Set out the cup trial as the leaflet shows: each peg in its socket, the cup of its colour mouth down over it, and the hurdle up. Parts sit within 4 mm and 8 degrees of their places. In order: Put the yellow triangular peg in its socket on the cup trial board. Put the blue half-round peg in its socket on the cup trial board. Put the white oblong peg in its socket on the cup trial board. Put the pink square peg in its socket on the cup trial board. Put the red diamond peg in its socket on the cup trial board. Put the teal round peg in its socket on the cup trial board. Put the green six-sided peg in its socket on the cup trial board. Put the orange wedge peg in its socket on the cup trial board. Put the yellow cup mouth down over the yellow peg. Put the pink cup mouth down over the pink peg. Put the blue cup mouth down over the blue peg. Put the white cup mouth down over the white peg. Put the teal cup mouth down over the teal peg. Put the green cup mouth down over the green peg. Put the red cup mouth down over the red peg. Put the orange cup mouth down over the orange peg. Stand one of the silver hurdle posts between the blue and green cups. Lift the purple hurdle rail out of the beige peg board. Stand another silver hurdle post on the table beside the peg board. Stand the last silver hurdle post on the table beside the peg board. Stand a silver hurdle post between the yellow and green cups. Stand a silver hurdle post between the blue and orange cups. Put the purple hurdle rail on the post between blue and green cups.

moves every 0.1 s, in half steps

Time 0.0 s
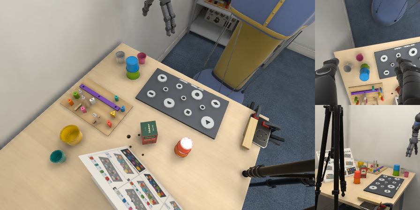C560 R507624437500600500571500429152t500408677i515590678m485590678e507472527

R502498500
R504494500
R504480500e496486490
R504464500e496470490
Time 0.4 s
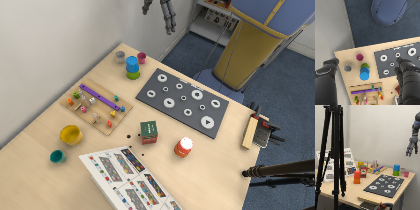C560 R507621437500600500571500429152t500408677i515590678m485590678e507471528

R504452500e498460492
R504450502e500462494
R502452500e498462494
R502458500e496464490
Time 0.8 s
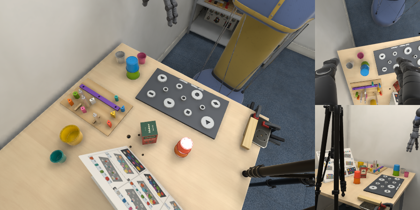C560 R507611437500600500571500429152t500408677i515590678m485590678e508461528

R502460500e496464488
R504460500e496466490
R504464500e494470488
R504476500e490476484
